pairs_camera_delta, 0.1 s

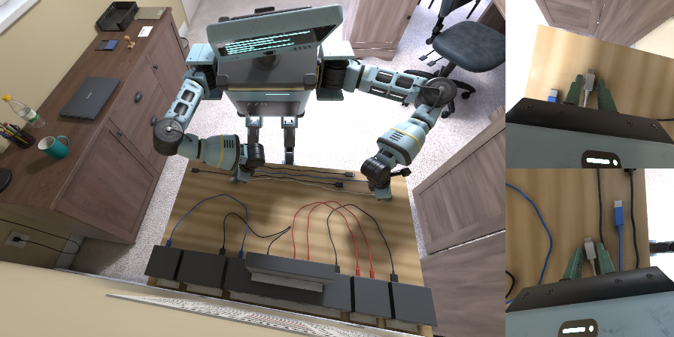R -80 42 1044, -43 44 79, 3 -87 50, 27. L 537 105 947, 57 48 66, -16 86 -48, 27. Base. Camera 932, -8 -50 -86

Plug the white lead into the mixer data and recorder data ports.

R: rotation rx=+0.0 ry=+0.0 rz=+0.0 grip=-27 | L: position x=+0 y=+0 z=+0 grip=-27 | base forward=+0 left=+0 turn_left=+0.0
